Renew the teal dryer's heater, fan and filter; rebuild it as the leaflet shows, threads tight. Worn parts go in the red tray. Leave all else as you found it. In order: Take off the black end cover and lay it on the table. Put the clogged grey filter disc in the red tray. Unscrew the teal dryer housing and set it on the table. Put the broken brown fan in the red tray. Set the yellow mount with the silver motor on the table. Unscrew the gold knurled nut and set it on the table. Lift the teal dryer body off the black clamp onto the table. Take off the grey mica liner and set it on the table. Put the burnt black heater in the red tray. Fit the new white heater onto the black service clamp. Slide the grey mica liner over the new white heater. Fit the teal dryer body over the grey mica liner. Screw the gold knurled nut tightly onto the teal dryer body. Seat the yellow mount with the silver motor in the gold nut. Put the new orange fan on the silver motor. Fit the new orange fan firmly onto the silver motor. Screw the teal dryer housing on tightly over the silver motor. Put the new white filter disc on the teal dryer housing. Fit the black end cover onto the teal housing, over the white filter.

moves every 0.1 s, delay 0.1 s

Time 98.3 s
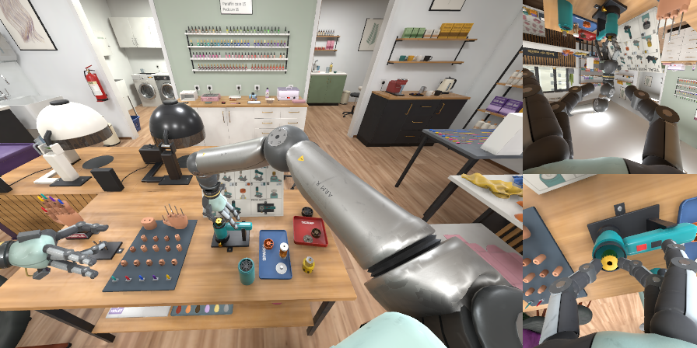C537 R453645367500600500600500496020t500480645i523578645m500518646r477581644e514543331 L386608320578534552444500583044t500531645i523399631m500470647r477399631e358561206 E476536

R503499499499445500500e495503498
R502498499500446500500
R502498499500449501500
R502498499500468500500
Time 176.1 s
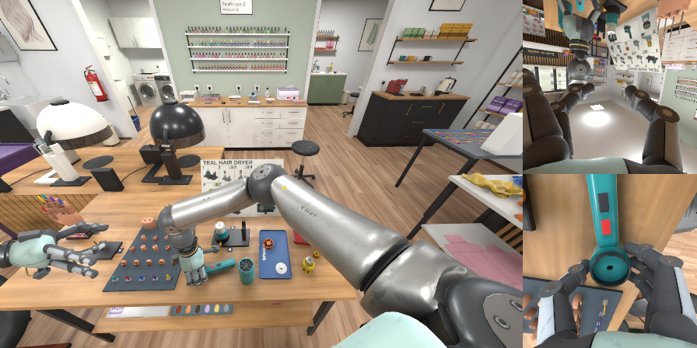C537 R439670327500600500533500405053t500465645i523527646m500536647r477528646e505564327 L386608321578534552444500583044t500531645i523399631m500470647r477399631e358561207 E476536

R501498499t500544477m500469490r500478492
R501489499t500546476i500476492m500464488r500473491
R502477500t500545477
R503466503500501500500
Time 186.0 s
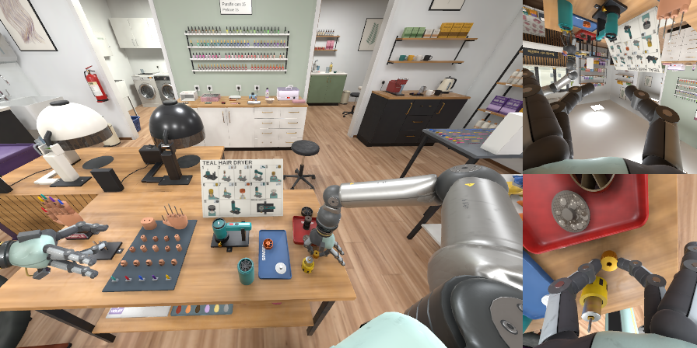C537 R556673348500600500596500472020t500480645i523598633m500517646r477598633e610559319 L386608321578534552444500583044t500531645i523399631m500470647r477399631e357561207 E476536

R499489500i500494505r500494505
R495478501500498500500i500493505r500493505
R483471502500494500500i500493504r500493504
R470468504500489500500i500496503r500494504
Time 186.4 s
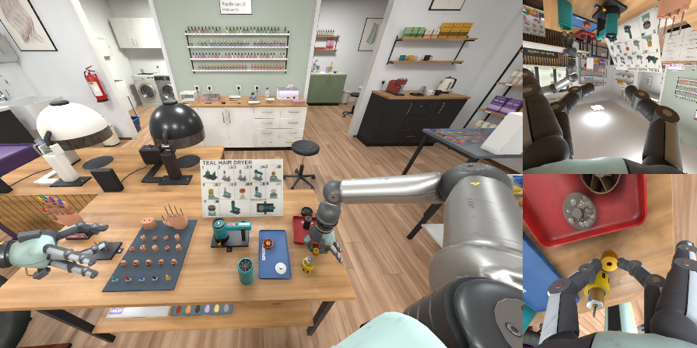C537 R554667349500600500597500475020t500480645i523591639m500517646r477591638e610558318 L386608321578534552444500583044t500531645i523399631m500470647r477399631e357561207 E476536

R460470508500485500500i500495503r500493504
R453473509500482500500i500495503r500493504e464486527 Le500499502
R451477509500482500500i500498501r500496502e458484527
R450479509500481500500i500498501r500497501e456487525
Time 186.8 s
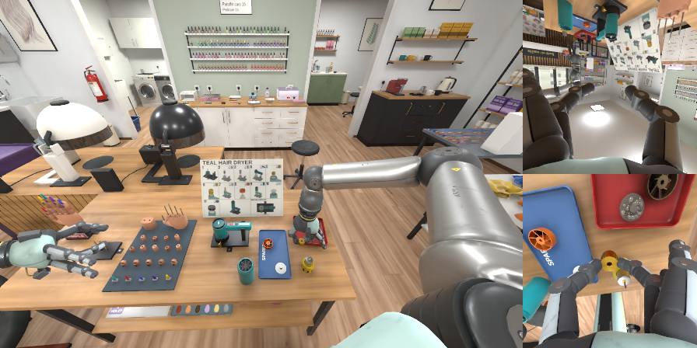C537 R539656352500600500600500494020t500480645i523585642m500517646r477584643e600553326 L386608321578534552444501583044t500531645i523399631m500470647r477399631e357561207 E476536

R449480509500481500500i500498501r500497501
R448481509500481500500
R448483509500480501500r500497501
R447484510500480501500
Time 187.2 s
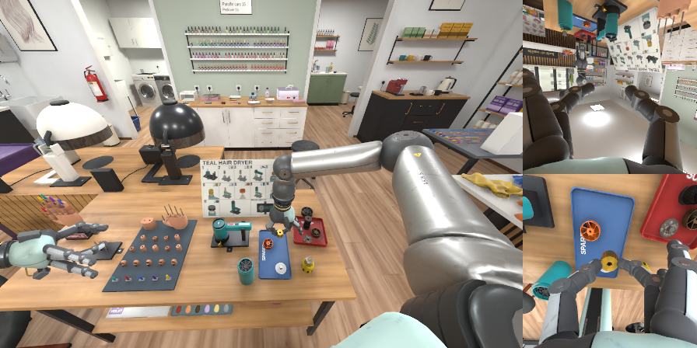C537 R514647356501600500596499526020t500480645i523583643m500517646r477580644e581548336 L386608321578534552444500583044t500531645i523399631m500470647r477399631e357561207 E476536

R448485510500480500500
R448486509500480500500e445489507
R447487509500480501500e442482502
R447488510500481501500e442484498
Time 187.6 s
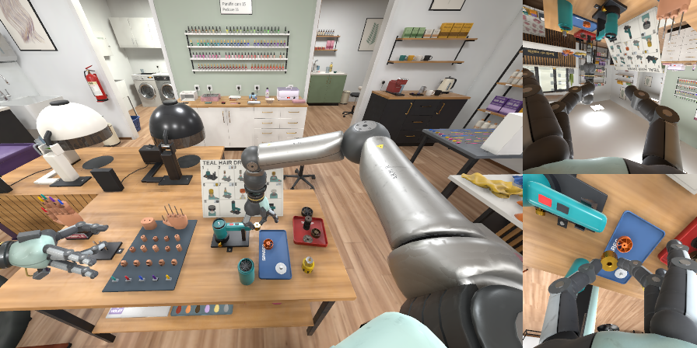C537 R491641360501600500584500554019t500480645i523583643m500517646r477578645e559544340 L386608321578534552444500583044t500531645i523399631m500470647r477399631e357561207 E476536

R447489511501480501500e440490494
R448492510501480501500
R450494510500481500500
R453497509500482500500
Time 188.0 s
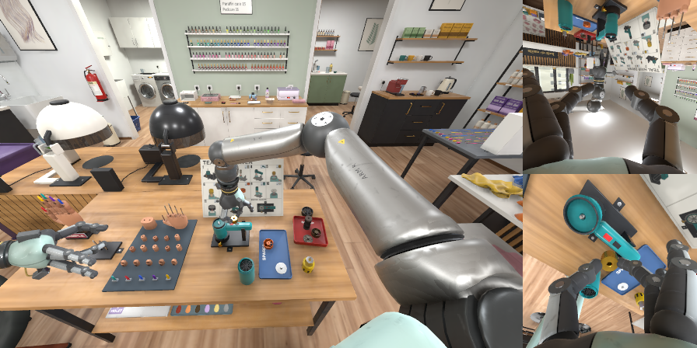C537 R467637365500600500564500577019t500480645i523583643m500517646r477578645e535538338 L386608321578534552444500583044t500531645i523399631m500470647r477399631e357561207 E476536

R463503506501486501500
R475508504501490501500
R490506502
hold
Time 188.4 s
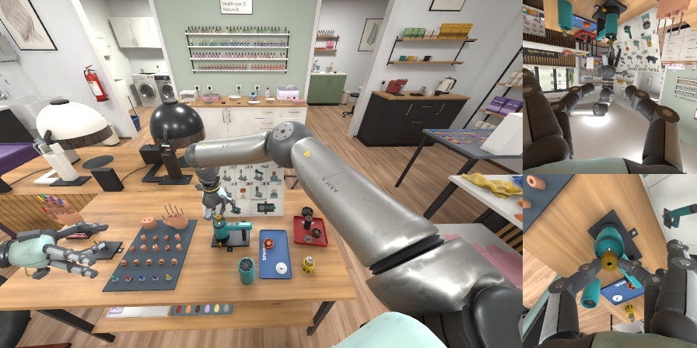C537 R453639367501600500548500587019t500480645i523583643m500517646r477578645e516541332 L387608321578534552444500583044t500531645i523399631m500470647r477399631e358561207 E476536

hold
hold
hold
hold
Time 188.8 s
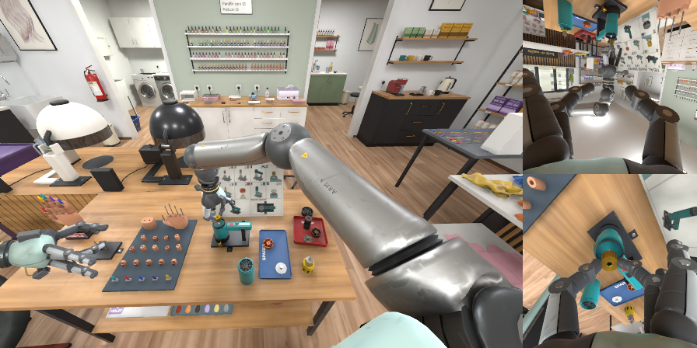C537 R452639367500600500549500587019t500480645i523583643m500517646r477578645e514542331 L386608321578534552444500583044t500531645i523399631m500470647r477399631e357561206 E476536

R502500499500499500500
R503500499
hold
hold
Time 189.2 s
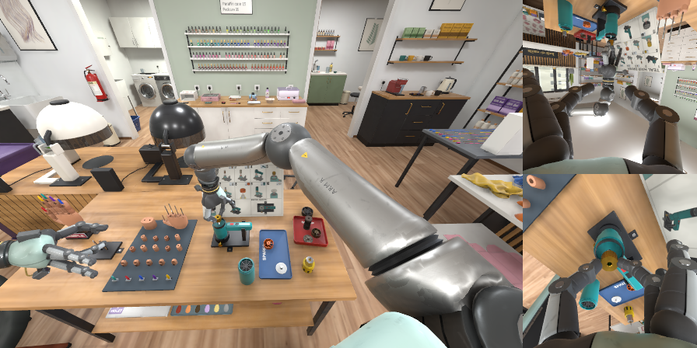C537 R453639367500600500548500588019t500480645i523583643m500517646r477578645e514542331 L386608321578534552444500583044t500531645i523399631m500470647r477399631e357561206 E476536

hold
R502502499
R503506499
R503509499
R502509499
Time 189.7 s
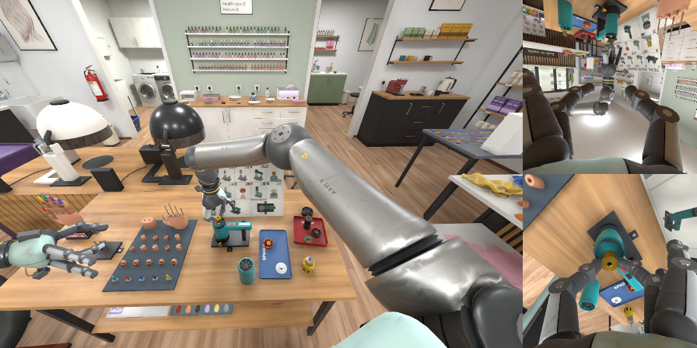C537 R453641367500600500548500588019t500480645i523583643m500517646r477578645e515542332 L386608321578534552444500583044t500531645i523399631m500470647r477399631e357561207 E476536

R502508498
R502507498
hold
R502501499
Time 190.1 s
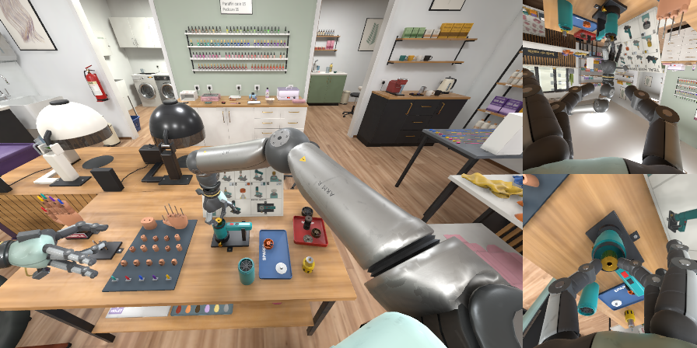C537 R453644367500600500548500588019t500480645i523583643m500517646r477578645e514545332 L386608321578534552444500583044t500531645i523399631m500470647r477399631e358561206 E476536

hold
hold
R502502499500509500500
R502501499500518500500
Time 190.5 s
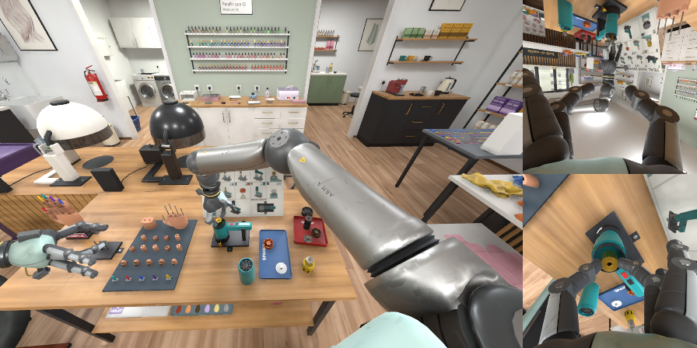C537 R453644367500600501549500587019t500480645i523583643m500517646r477578645e514545332 L386608321578534552444500583044t500531645i523399631m500470647r477399631e357561207 E476536

R502501498500526500500
R502502498500531500500
R502501499500537500500
R502501498500542500500
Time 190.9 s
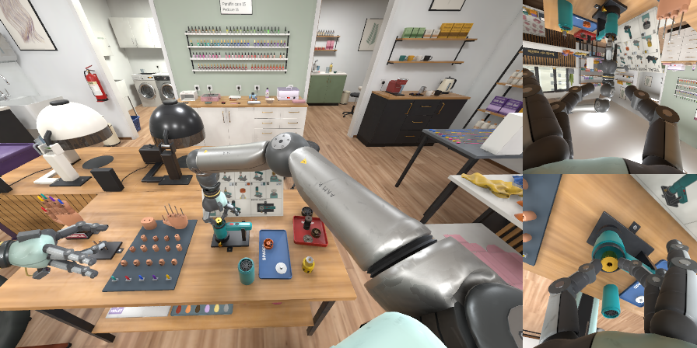C537 R453644367500600500579500561019t500480644i523583643m500517646r477578645e514547332 L386608321578534552444500583044t500531645i523399631m500470647r477399631e357561207 E476536

R502502498500550500500e498510500
R502502498500554500500e497505499
R502501498500556499500e494504499
R502501498500557499500e494505498
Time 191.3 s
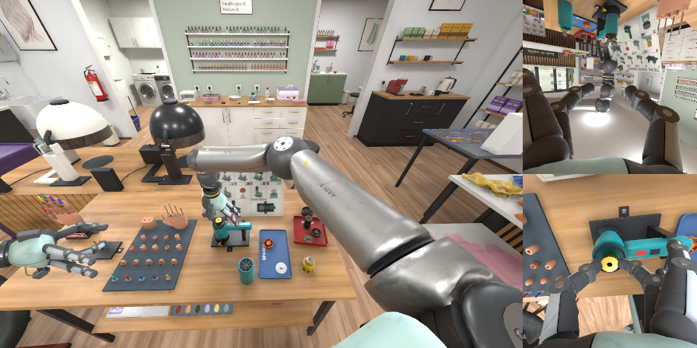C537 R453644367500600500600500490019t500480644i523583643m500517646r477578645e515550333 L386607321578534552444500583044t500531645i523399631m500470647r477399631e357561207 E476536

R502502498501555500500e497504500
R502502498501556500500e497503499 Le500501503
R502502498500556500500e496503498
R502501498500557500500e497504498
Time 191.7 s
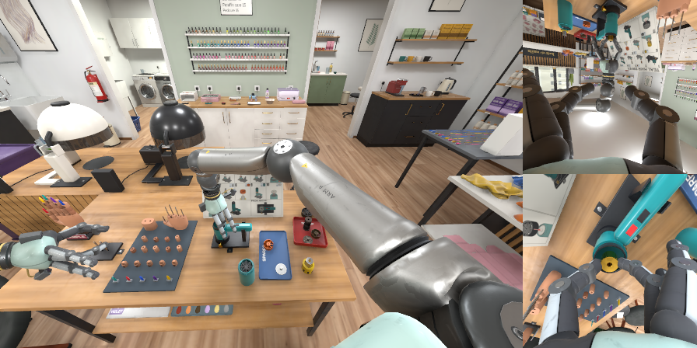C537 R452645367500600500560500420019t500480644i523583643m500517646r477578645e515551333 L386609321578534552444501583044t500531645i523399631m500470647r477399631e357560207 E476536

R502501499500556500500e496501498
R502501498500555500500e495502498 Le500501503
R502502498500556500500e496502498
R502501498500556500500e496504498 Le500504502
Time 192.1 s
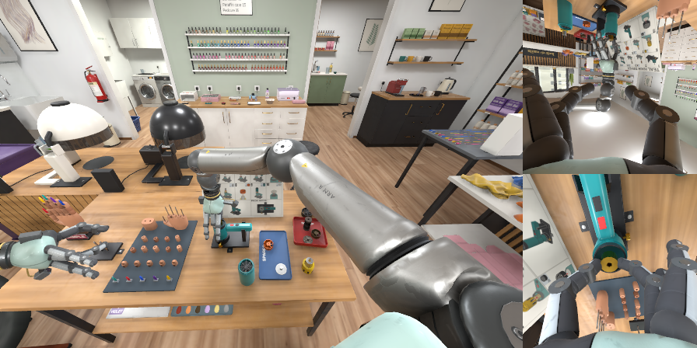C537 R452646367500600500481500402019t500480645i523583643m500517646r477578645e515551333 L386609321578534552444500583044t500531645i523399631m500470647r477399631e357560207 E476536

R502501499500556499500e494504498
R502501499501555499500e495506498
R502501499501556500500e498503500
R502501499500556500500e496501500
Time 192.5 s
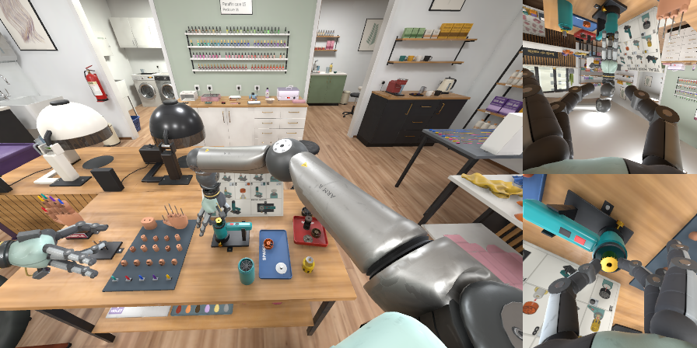C537 R452645367500600500420500439019t500480645i523583643m500517646r477578645e515551333 L386608321578534552444500583044t500531645i523399631m500470647r477399631e357561207 E476536

R502501499500556500500e495501498
R502501499501555500500e497503498
R502501499501556500500e497502498
R502501499500556500500e496503499
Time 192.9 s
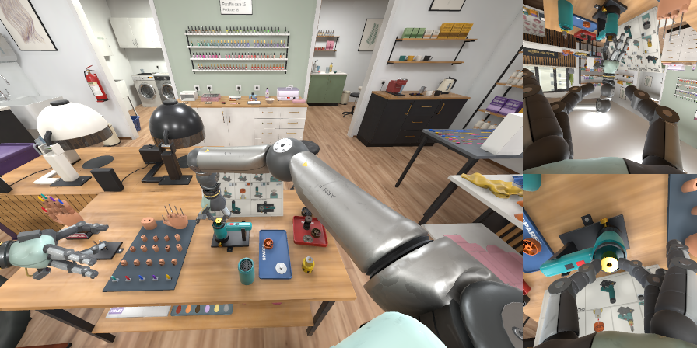C537 R452645368500600501404500528019t500480645i523583643m500517646r477578645e515551333 L386608321578534552444500583044t500531645i523399631m500470647r477399631e357561207 E476536

R502501498500556500500e496504498
R503501498500556500500e497503498
R503501498500556500500 Le501501503
R502501498500552500500
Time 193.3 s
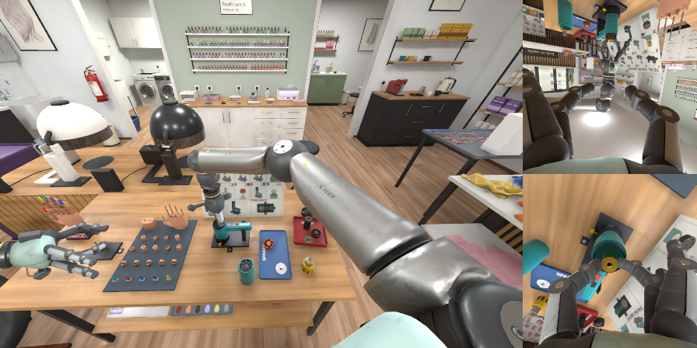C537 R453646367500600500456500590019t500480645i523583643m500517646r477578645e515552333 L386609321578534552444500583044t500531645i523399631m500470647r477399631e357561207 E476536

R502501498500533500500
hold
R502501498500502500500
hold
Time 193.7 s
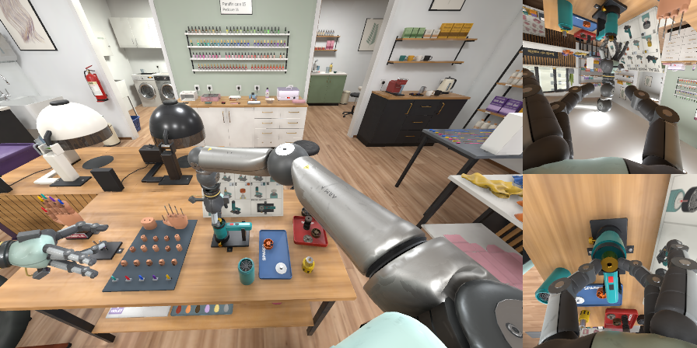C537 R453645367500600500494500600019t500480644i523583643m500517646r477578645e515554333 L386608321578534552444500583044t500531645i523399631m500470647r477399631e357561207 E476536

Rt500514494i500499500m500481493
Rt500510496m500485495
R502500499t500504499m500495499
R502500499500499500500t500499500i500501500m500499500
Rm500501500e493498497
R501499499500497500500t500499500
R501498499500491500500t500499500
